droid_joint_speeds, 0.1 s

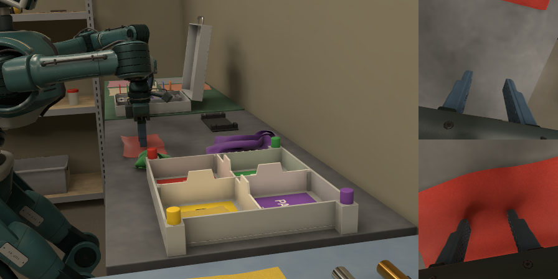R joints 96 15 -103 104 93 -77 89, 379 8 18, 0 2 -100, 1 -100 -2, 53. L joints 99 60 -88 116 99 -97 -33, 398 248 120, -1 0 -100, -100 0 1, 44. Torso joints 307. Base. Camera 310 -1491 401, 18 95 -25, 98 -19 -4

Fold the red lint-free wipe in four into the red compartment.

[0.08, -0.03, -0.15, -0.01, 0.05, 0.15, -0.01, 0.52, 0.01, 0.00, 0.01, -0.01, 0.01, -0.01, 0.00, 0.60, -0.007, 0.000, 0.000, 0.00]
